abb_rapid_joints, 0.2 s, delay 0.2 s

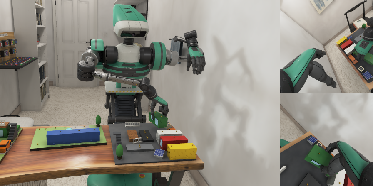R joints 85 14 -94 88 100 -52 -37, 400 138 865, 0 -1 -100, -23 97 -1, 46, tips 15 16 124, 24 77 125, 7 77 125, -9 40 59, -21 39 54. L joints -37 80 80 136 89 -90 36, 360 328 1125, 0 -1 -100, -100 1 0, 96, tips 15 12 123, 21 -106 124, 4 -106 125, -13 -107 122, -28 -104 102. Torso joints 250. Base. Camera 1654 -231 1336, -95 19 -25, 19 98 5
T_ROB_R: MoveAbsJ [84.9,14.4,-93.9,88.4,100.0,-51.7,-37.0], vmax, fine, tool0;
T_ROB_R: g_MoveTo 45.8;
T_ROB_R: Set_thumb [14.7,15.7,124.2];
T_ROB_R: Set_index [23.7,76.5,125.3];
T_ROB_R: Set_middle [6.6,76.6,125.1];
T_ROB_R: Set_ring [-9.4,40.0,58.8];
T_ROB_R: Set_little [-20.6,39.0,53.6];
T_ROB_L: MoveAbsJ [-37.2,79.6,80.3,136.1,88.8,-90.1,35.6], vmax, fine, tool0;
T_ROB_L: g_MoveTo 96.0;
T_ROB_L: Set_thumb [15.0,12.0,123.1];
T_ROB_L: Set_index [21.1,-105.7,124.2];
T_ROB_L: Set_middle [4.0,-106.2,125.3];
T_ROB_L: Set_ring [-12.6,-106.9,121.5];
T_ROB_L: Set_little [-28.2,-104.4,102.2];
Set_torso [249.9];
Set_base [0.0,0.0,0.0];

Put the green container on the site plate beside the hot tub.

T_ROB_R: MoveAbsJ [89.4,22.9,-98.5,101.0,87.2,-44.0,-10.1], vmax, fine, tool0;
T_ROB_R: g_MoveTo 30.8;
T_ROB_R: Set_thumb [16.3,34.7,121.0];
T_ROB_R: Set_index [22.6,66.2,123.5];
T_ROB_R: Set_middle [6.3,66.6,122.4];
T_ROB_R: Set_ring [-9.9,40.5,57.1];
T_ROB_R: Set_little [-20.7,40.0,52.3];
Set_base [0.0,-0.1,0.0];
